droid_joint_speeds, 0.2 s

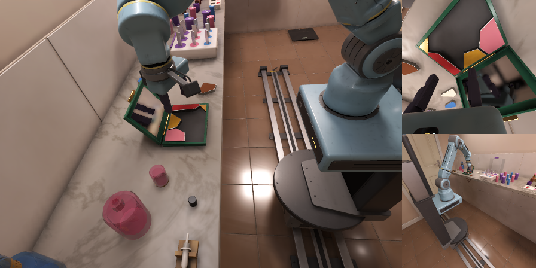R joints -8 33 19 89 -30 70 35, 574 188 944, 1 1 -100, 42 91 1, 61. Torso joints 435. Base. Camera 431 563 1261, 14 -66 -74, -99 -8 -12

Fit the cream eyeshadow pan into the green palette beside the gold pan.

[-0.01, -0.13, -0.43, 0.16, 0.33, -0.13, 1.25, 0.16, 0.000, 0.000, 0.000, 0.00]
